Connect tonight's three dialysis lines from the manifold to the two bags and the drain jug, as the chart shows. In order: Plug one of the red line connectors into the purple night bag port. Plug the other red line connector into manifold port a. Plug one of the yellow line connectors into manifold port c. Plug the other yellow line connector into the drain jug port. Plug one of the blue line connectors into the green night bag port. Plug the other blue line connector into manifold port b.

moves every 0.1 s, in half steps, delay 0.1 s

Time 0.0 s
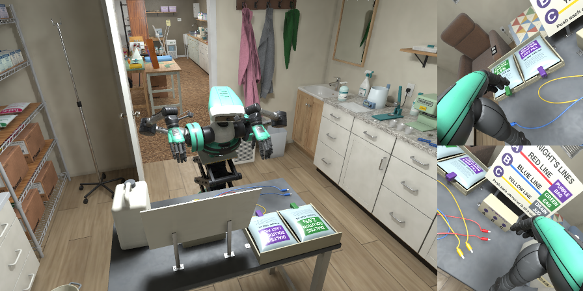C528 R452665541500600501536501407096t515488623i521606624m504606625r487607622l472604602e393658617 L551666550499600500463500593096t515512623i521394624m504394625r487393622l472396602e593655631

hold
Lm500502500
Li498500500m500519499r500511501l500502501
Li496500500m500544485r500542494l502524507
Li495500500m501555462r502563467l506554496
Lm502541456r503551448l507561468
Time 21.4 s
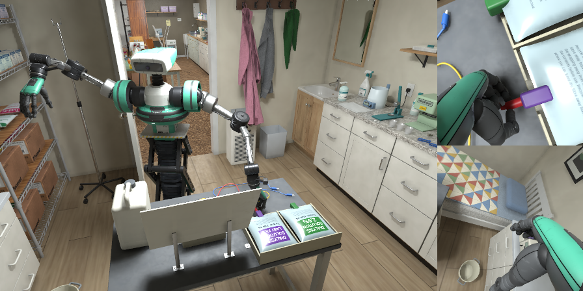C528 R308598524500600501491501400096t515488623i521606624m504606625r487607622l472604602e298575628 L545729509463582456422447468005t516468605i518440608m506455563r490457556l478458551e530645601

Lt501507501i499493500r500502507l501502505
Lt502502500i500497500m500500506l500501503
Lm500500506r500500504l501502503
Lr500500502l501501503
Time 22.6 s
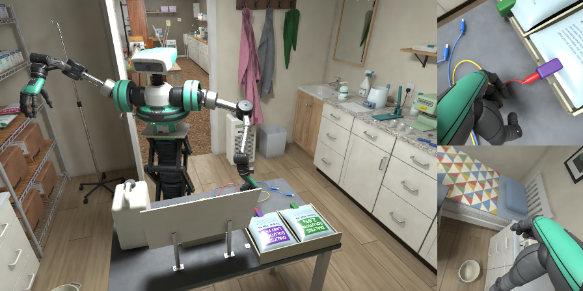C528 R308597524500600501491501400096t515488623i521606624m504606625r487607622l472604602e298574628 L532720521464586464412456483014t517474606i517432607m506456574r490459566l479461559e538631610

L387512516496560470500
L385516515492558472500
L384520513487558473500
L390524511485556476500
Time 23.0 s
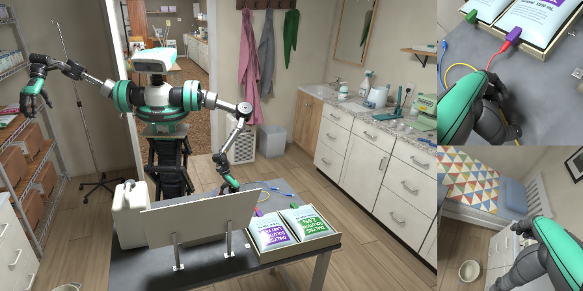C528 R308598524500600501491501400096t515488623i521606624m504606625r487607622l472604602e298574628 L509723525472593476405478524014t517474606i517432607m506456574r490459566l479461559e537635609

L400528509485550479500
L424530505487538484500
L449528503490526490500
L476516501493512496500
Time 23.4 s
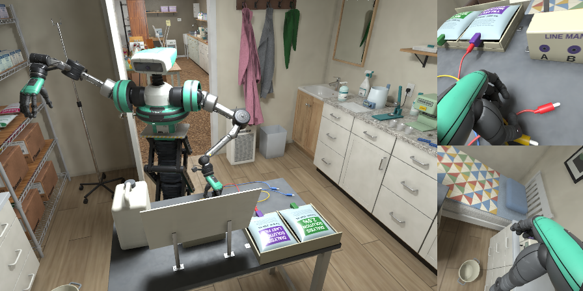C528 R308598524500600501491501400096t515488623i521606624m504606625r487607622l472604602e298574628 L489728527479595476418496557014t517474606i517432607m506456574r490459566l479461559e532646607

L493506501497504500500
hold
hold
hold
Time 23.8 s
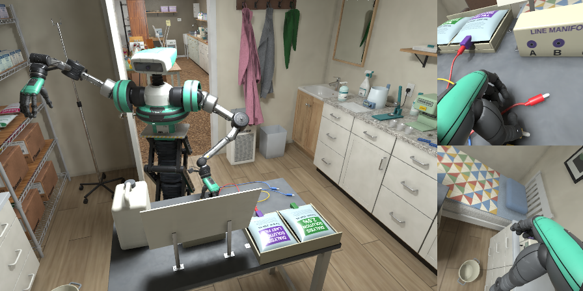C528 R308597524500600501491501400096t515488623i521606624m504606625r487607622l472604602e298574628 L485731527480595475422500562014t517474606i517432607m506456574r490459566l479461559e531648607

hold
L494500489
L485502476e487514482
L476506464
L473510462499502499500
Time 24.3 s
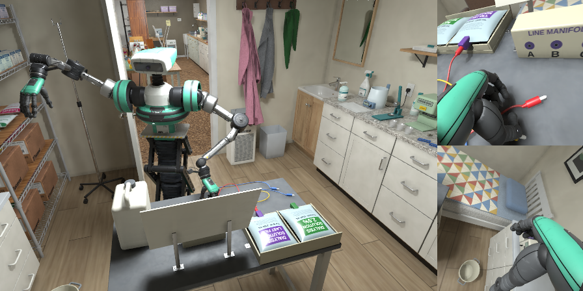C528 R308598524500600501491501400096t515488623i521606624m504606625r487607622l472604602e298575628 L484731524480595475421499562014t517474606i517432607m506456574r490459566l479461559e530650606

L480518469
L486524480
L496520490
L501512496
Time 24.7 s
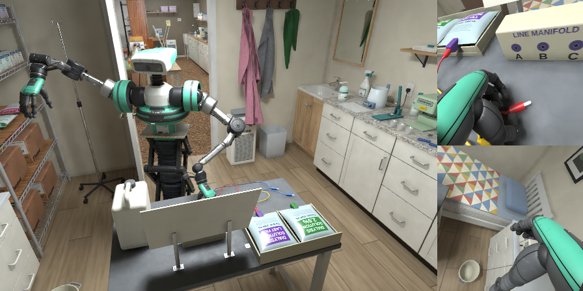C528 R308598524500600501491501400096t515488623i521606624m504606625r487607622l472604602e298575628 L480735518480595475422500563014t517474606i517432607m506456574r490459566l479461559e525656602

L504510499
L503512497
L501514499
L501514499
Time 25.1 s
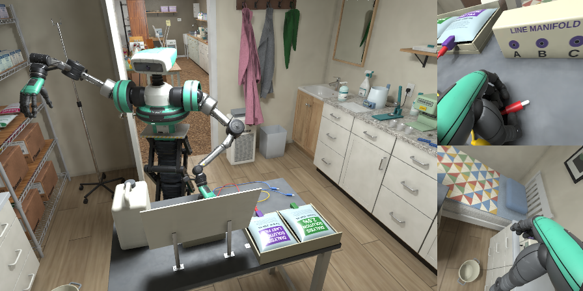C528 R308597524500600501491501400096t515488623i521606624m504606625r487607622l472604602e298575628 L480738517480595475422500563014t517474606i517432607m506456574r490459566l479461559e524657602

hold
hold
hold
hold
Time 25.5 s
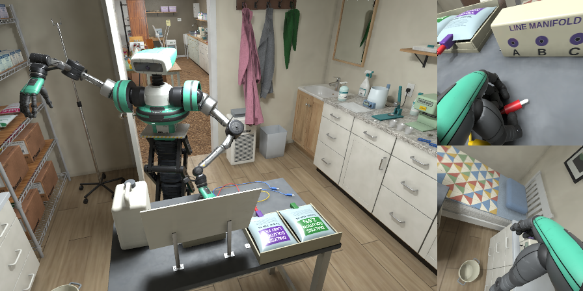C528 R308598524500600501491501400096t515488623i521606624m504606625r487607622l472604602e298575628 L480739517480594474422500563014t517474606i518432607m506456574r490459566l479461559e523658602

L500504503t500496501i500505501
L499506504
L497506503i500505500
L497506503t500497500i501505500
Li501505500
